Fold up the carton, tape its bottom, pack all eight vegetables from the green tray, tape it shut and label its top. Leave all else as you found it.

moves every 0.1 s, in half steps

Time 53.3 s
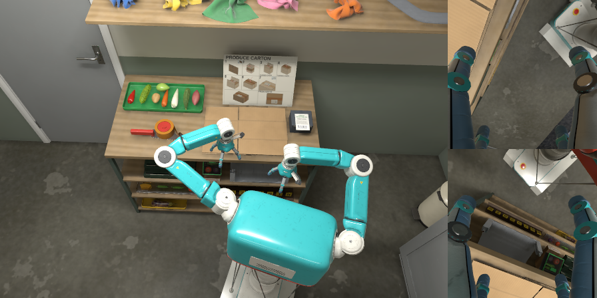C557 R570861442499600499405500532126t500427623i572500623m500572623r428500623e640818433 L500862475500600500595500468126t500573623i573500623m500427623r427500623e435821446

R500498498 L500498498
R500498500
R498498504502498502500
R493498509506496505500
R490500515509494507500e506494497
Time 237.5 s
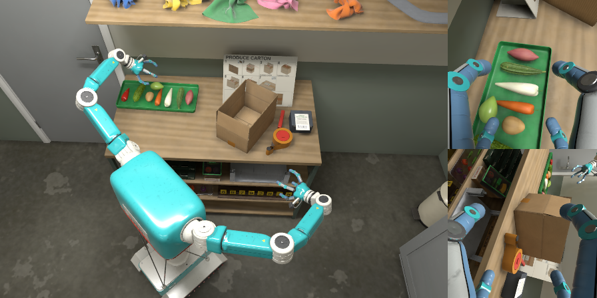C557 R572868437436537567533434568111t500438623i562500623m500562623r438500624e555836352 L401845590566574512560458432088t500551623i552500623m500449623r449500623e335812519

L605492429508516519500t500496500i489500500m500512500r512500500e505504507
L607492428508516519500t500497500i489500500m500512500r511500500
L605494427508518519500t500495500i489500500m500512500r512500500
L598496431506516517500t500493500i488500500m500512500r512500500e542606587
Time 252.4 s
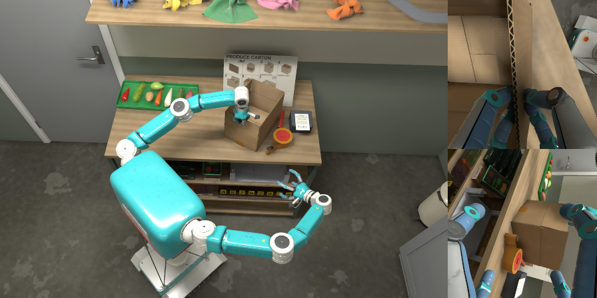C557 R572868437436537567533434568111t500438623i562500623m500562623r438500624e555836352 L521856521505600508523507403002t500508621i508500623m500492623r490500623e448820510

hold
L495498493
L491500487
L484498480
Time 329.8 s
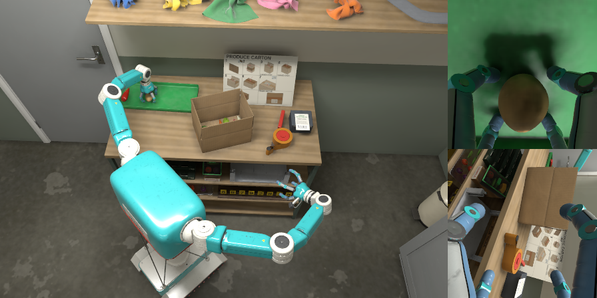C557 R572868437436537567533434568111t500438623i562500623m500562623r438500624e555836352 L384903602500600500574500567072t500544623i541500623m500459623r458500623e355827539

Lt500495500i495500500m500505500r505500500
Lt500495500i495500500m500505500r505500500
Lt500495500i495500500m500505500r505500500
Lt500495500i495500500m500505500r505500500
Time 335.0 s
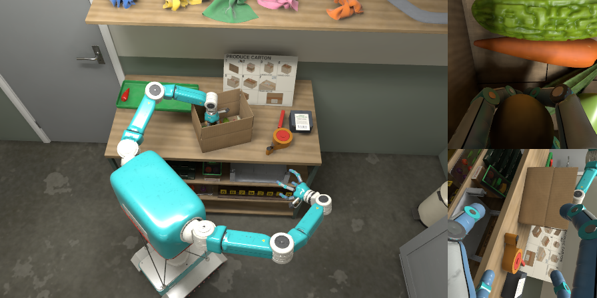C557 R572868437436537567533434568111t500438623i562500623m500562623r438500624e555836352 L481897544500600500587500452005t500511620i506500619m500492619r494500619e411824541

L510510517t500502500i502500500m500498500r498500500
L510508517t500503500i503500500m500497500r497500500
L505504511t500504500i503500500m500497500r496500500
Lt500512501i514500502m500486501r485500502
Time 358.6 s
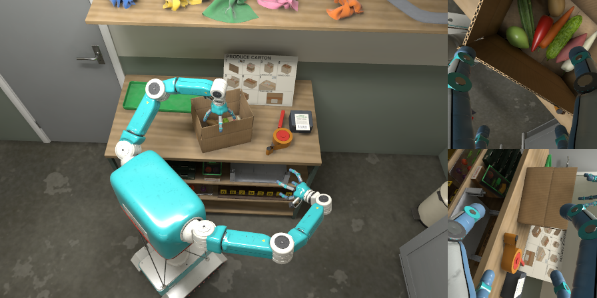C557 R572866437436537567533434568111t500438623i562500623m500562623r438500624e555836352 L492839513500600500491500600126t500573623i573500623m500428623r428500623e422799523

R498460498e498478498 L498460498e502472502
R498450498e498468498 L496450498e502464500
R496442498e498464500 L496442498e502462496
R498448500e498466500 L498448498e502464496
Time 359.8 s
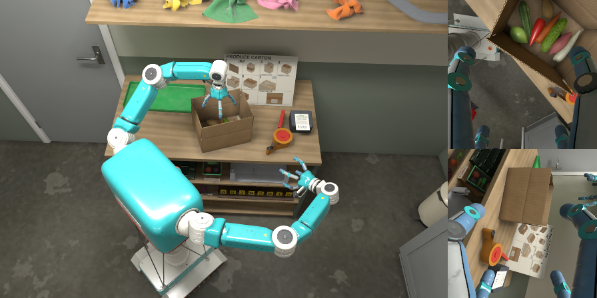C557 R572840437436538567532434568111t500438623i562500623m500562623r438500624e554816352 L492812512500600500491500600126t500573623i573500623m500428623r428500623e423777522

R498480498e500484500 L498482500e501480506
Le501496506
R500498500
hold
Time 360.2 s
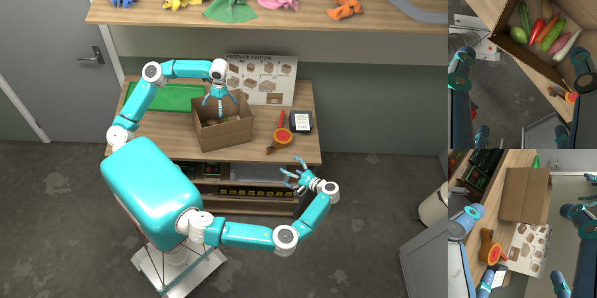C557 R572838437436538567532434568111t500438623i562500623m500562623r438500624e554814352 L492811513500600500491500600126t500573623i573500623m500428623r428500623e423775523

L498494498
hold
B499500497
B497500489
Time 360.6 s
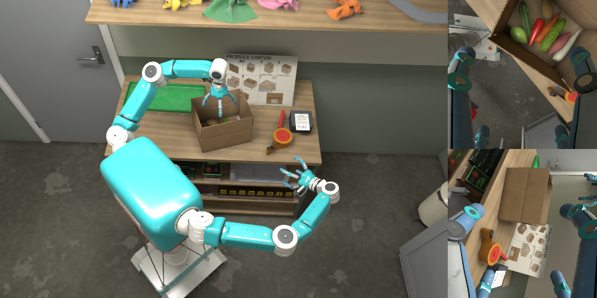C557 R572838437436538567533434568111t500438623i562500623m500562623r438500624e554814352 L493810512500600500491500600126t500573623i573500623m500428623r428500623e423775523

B494500476
R497496494 L497496494 B491500463
B487499453
R498496496 L500496498 B484497443
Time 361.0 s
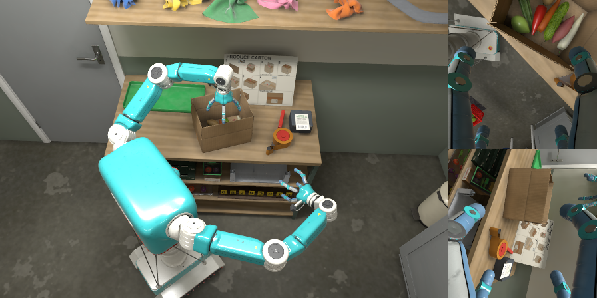C557 R569838419443537573539434564111t500438623i562500623m500562623r438500624e545814338 L498810502500600500502500600126t500573623i573500623m500428623r428500623e429775521

B483496432
L500498498 B481495421
R500498496 B480493412
B479492403
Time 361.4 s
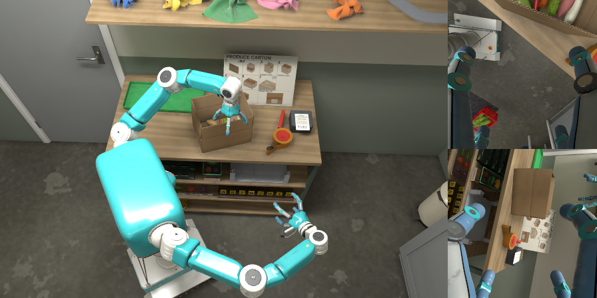C557 R563838394455537581549434558111t500438623i562500623m500562623r438500624e524814316 L505810487500600500516500599126t500573623i573500623m500428623r428500623e440775515

R498498496500502500500 L500496498 B479490399
B478488399
R500498500 B479486402
B480484408
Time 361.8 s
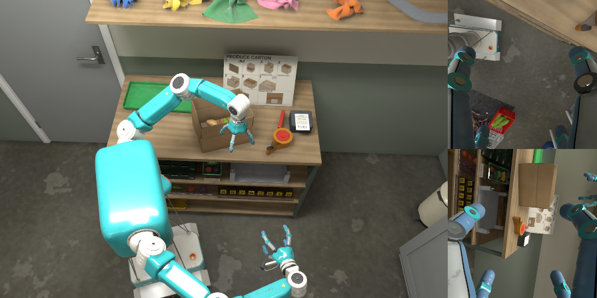C557 R547838358476537590561434544111t500438623i562500623m500562623r438500624e494814293 L512810462500600500539500592126t500573623i573500623m500428623r428500623e455775506

B482481416
B484479424
B487477437
R502498502 B490475453
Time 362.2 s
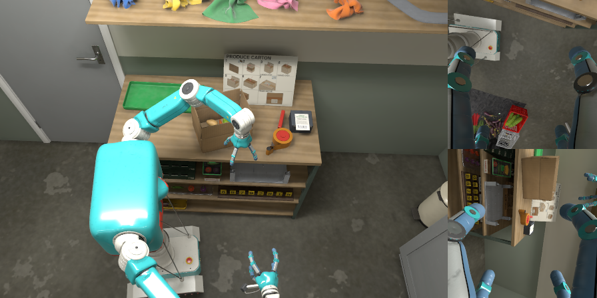C557 R534838337490537592567434534111t500438623i562500623m500562623r438500624e470814281 L516810445500600500553500585126t500573623i573500623m500428623r428500623e466775497

L500500502 B493473471
R502498502500498500500
R500496504 L498498504
hold
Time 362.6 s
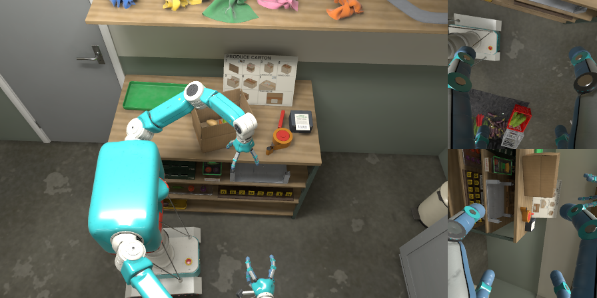C557 R532838334492537592568434532111t500438623i562500623m500562623r438500624e464814278 L517810442500600500555500583126t500573623i573500623m500428623r428500623e470775494

hold
L498496500
hold
hold
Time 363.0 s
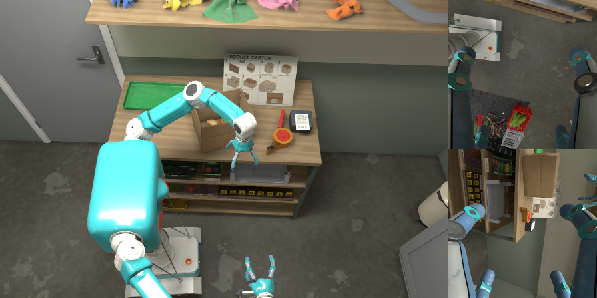C557 R532838334492537592568434532111t500438623i562500623m500562623r438500624e464814278 L517810442500600500555500583126t500573623i573500623m500428623r428500623e469775494

hold
hold
B500500500
B505500499
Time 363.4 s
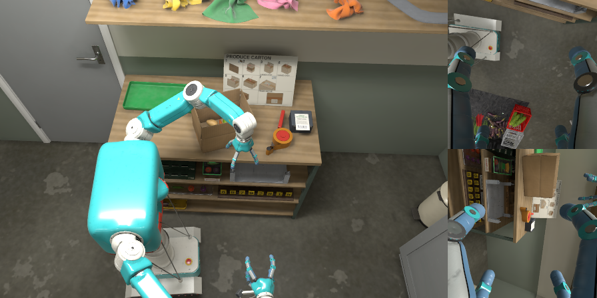C557 R532838334492537592568434533111t500438623i562500623m500562623r438500624e465814279 L517810443500600500555500584126t500573623i573500623m500428623r428500623e470775495

B514500494
B525500492
B537499499
B547500495
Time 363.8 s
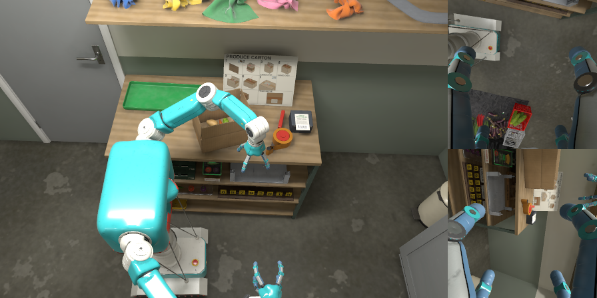C557 R542838328497537593569434529111t500438623i562500623m500562623r438500624e470814276 L532810437501600500559499581126t500573623i573500623m500428623r428500623e484775492

B555500490
B561499486
B564499486
B563498489
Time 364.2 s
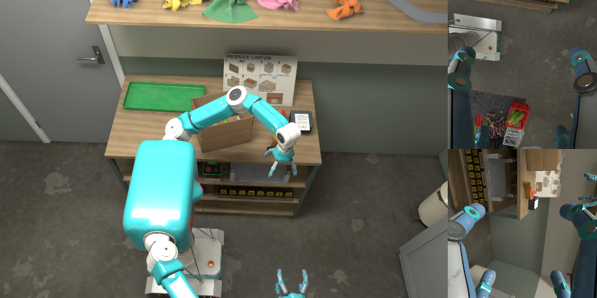C557 R560838322502537593571434525111t500438623i562500623m500562623r438500624e488814274 L556810431500600500563500577126t500573623i573500623m500428623r428500623e515775488

B559498489
B553498493
B544497499
B533497503
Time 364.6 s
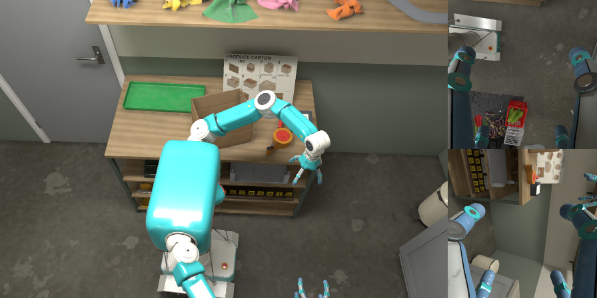C557 R579838313508537592573434520111t500438623i562500623m500562623r438500624e502814270 L583810422500600500569500573126t500573623i573500623m500428623r428500623e542774482

B521496509
hold
hold
hold
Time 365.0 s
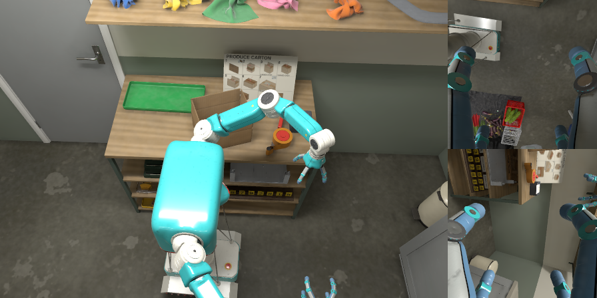C557 R584838315506537593572434522111t500438623i562500623m500562623r438500624e509814270 L585810425500600500567500574126t500573623i573500623m500428623r428500623e547774483

hold
hold
hold
hold
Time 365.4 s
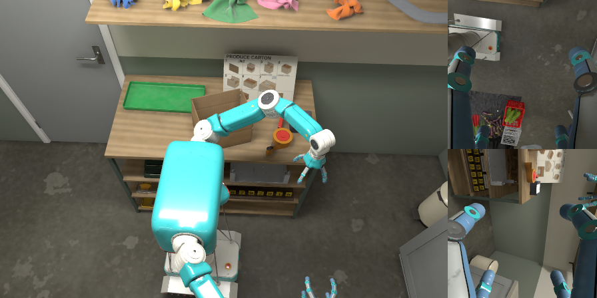C557 R585838315506537593572434522111t500438623i562500623m500562623r438500624e510814270 L586810424500600500567500574126t500573623i573500623m500428623r428500623e547775483

hold
hold
hold
B500500500
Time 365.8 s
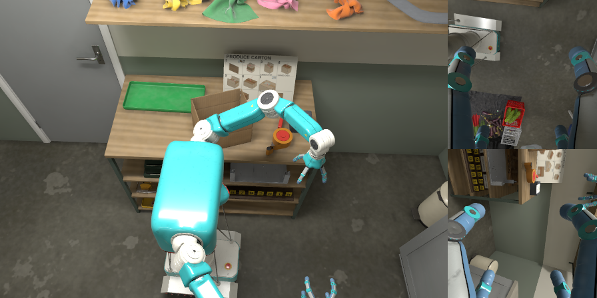C557 R584838315506537593572434522111t500438623i562500623m500562623r438500624e510814270 L586810424500600500567500574126t500573623i573500623m500428623r428500623e546775483

B500500503
B501500509
B501500516
B502501522
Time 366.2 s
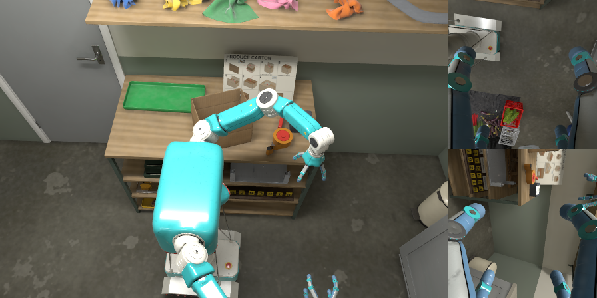C557 R587838318503537593571434524111t500438623i562500623m500562623r438500624e513814271 L585810428500600500565500576126t500573623i573500623m500428623r428500623e545775484

L496496502 B502501527
R500498502 B502502533
R500498502 L498498502 B503504538
B504505542
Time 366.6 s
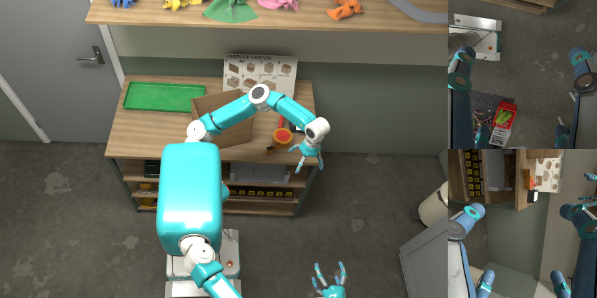C557 R597838330493537592568434532111t500438623i562500623m500562623r438500624e527814275 L583810439500600500556500583126t500573623i573500623m500428623r428500623e538775491

B504506546
R500498502 B504508551
B505510554
L500498502 B505512556
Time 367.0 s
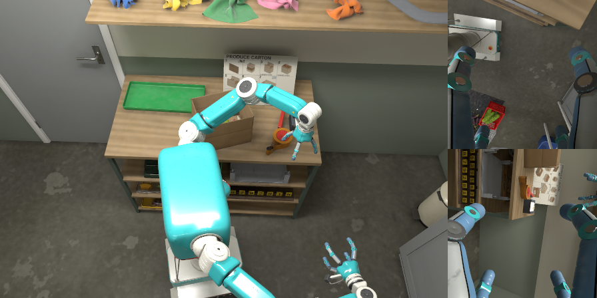C557 R610838352478537590562434543111t500438623i562500623m500562623r438500624e549814285 L578810457500600500542500591126t500573623i573500623m500428623r428500623e525775500

B505514558
B506516563
B507519567
R500498504 L500498504 B508521569
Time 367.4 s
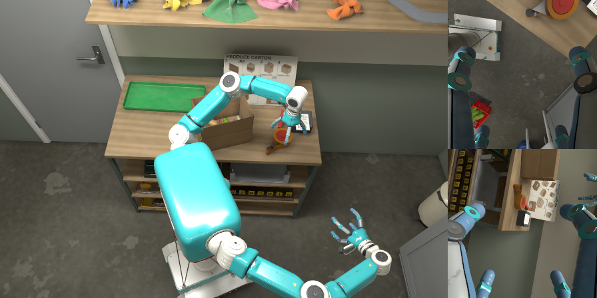C557 R621838382459537583552434555111t500438623i562500623m500562623r438500624e575814303 L567810478500600500522500598126t500573623i573500623m500428623r428500623e507775509

B509523571
B511526568
B512529563
B511531563
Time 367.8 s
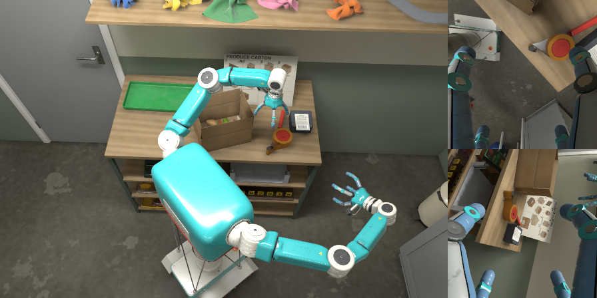C557 R626838423439537570535434566111t500438623i562500623m500562623r438500624e602814334 L550810501500600500495500600126t500573623i573500623m500428623r428500623e483775515

B510533563
R498496500 B510536562
B510539562
B509542562
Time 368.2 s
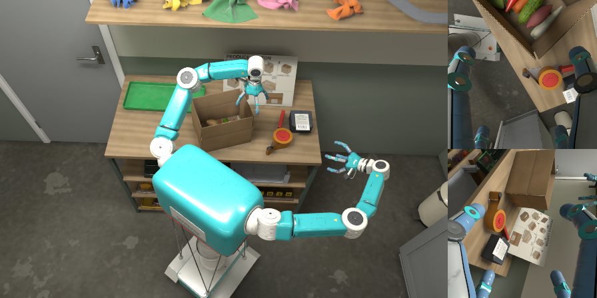C557 R622838462423537552518434573111t500438623i562500623m500562623r438500624e621814369 L528810518500600500471500596126t500573623i573500623m500428623r428500623e461775515

B509544562
B509547560
B508550559
B507553557
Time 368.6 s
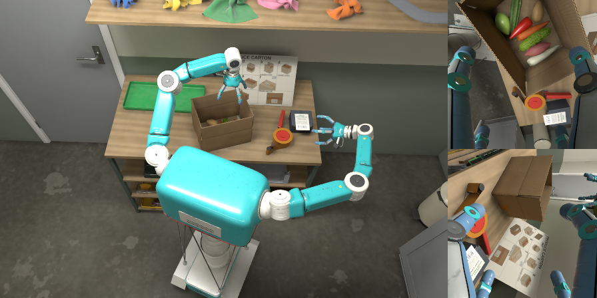C557 R609838498413537532499434575111t500438623i562500623m500562623r438500624e630814408 L505810530500600500448500586126t500573623i573500623m500428623r428500623e440775510

B507555555
B507558551
L498498500 B506561549
B505563545
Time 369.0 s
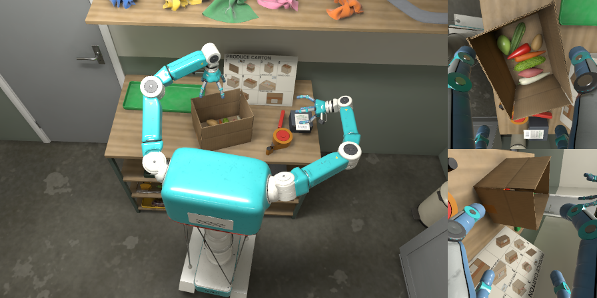C557 R591838527408537512483434573111t500438623i562500623m500562623r438500624e631814445 L481810536500600500431500572126t500573623i573500623m500428623r428500623e422775503

B505566541
B504568536
B503570532
B502572527
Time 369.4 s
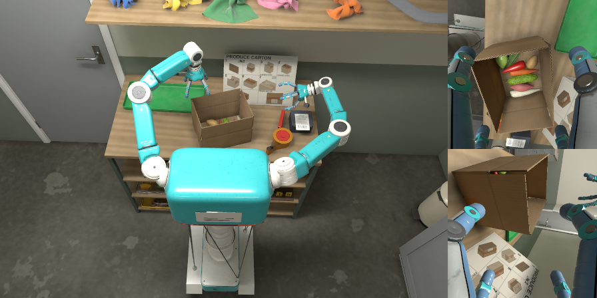C557 R572838548407537497471434569111t500438623i562500623m500562623r438500624e625814475 L463810538500600500420500560126t500573623i573500623m500428623r428500623e410775494

B502574522
B502576518
L502496498 B502578512
R500496496 B502580506
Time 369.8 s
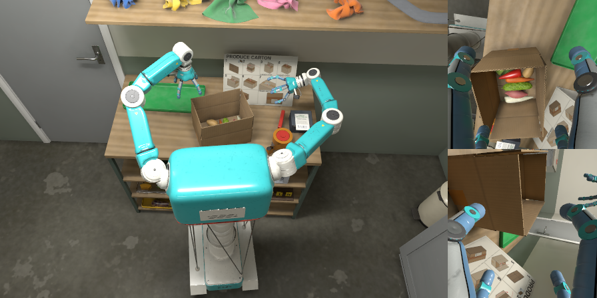C557 R564838555408538491466434568111t500438623i562500623m500562623r438500624e620814490 L456810539500600500416500554126t500573623i573500623m500428623r428500623e404775489

B503580514
B503578537
B505578530
hold
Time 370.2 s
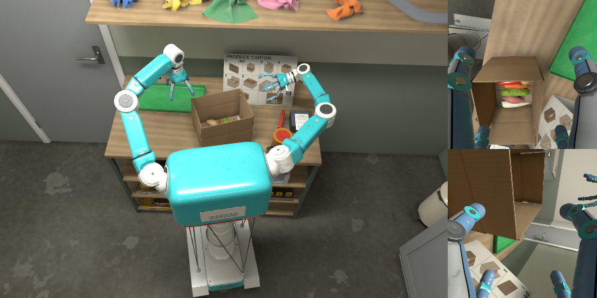C557 R550838561409538483460435564111t500438623i562500623m500562623r438500624e615814498 L444811536501600500411501546126t500573623i573500623m500428623r428500623e399775483

R515500496
hold
R503494492
hold
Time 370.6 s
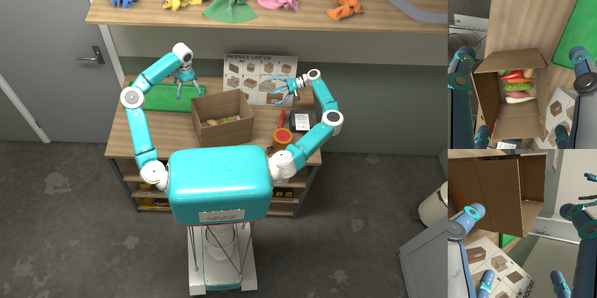C557 R561838555408537489465434566111t500438623i562500623m500562623r438500624e619814489 L453810536500600501415499552126t500573623i573500623m500428623r428500623e403774488

R491500505
hold
R502496498
hold
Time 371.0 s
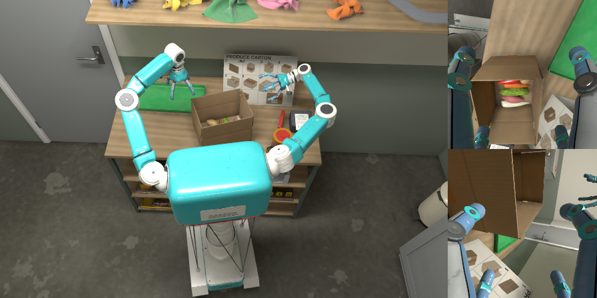C557 R556838559408538486463434566111t500438623i562500623m500562623r438500624e615814498 L449810538500600500413500550126t500573623i573500623m500428623r428500623e399775484

hold
B500499506
B496499518
B482499524
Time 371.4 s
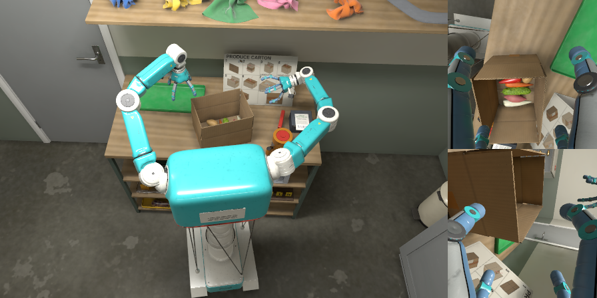C557 R556838555408537486463435566111t500438623i562500623m500562623r438500624e616814493 L449811535500600500414500550126t500573623i573500623m500427623r428500623e400774483

B471500522
R508492481 L513486477 B467497551
B471499542
B483501533
